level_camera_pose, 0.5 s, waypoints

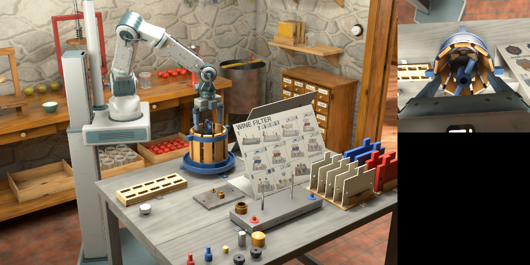R 24 687 1825, 1 100 -1, 82 0 58, 110. Base. Camera 882, -1 37 93, 100 2 0
R506672706501600499582500558110 B500500500

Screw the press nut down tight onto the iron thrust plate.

R506672706500600499582500558048
